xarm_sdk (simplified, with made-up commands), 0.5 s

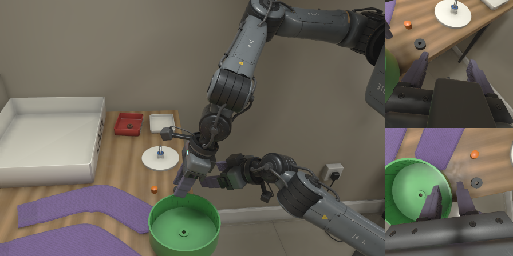R 614 -16 85, 34 -4 -94, -10 -99 0, 30. L 510 -83 56, 55 -62 -57, -75 -67 0, 75. Base. Camera 716 547 649, -18 -81 -56, -98 18 5
right.set_servo_cartesian([613.5, -15.9, 85.3, -180.0, -20.2, -5.9])
right.set_gripper_position(273)
left.set_servo_cartesian([509.8, -83.1, 56.5, 179.5, -55.4, -47.8])
left.set_gripper_position(676)
base.move(0.0, 0.0, 0.0)

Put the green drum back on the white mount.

right.set_servo_cartesian([613.3, -16.2, 39.0, -180.0, -20.2, -5.8])
left.set_servo_cartesian([509.6, -82.9, 56.3, 179.6, -55.4, -47.9])
left.set_gripper_position(670)
base.move(0.0, -0.1, 0.0)
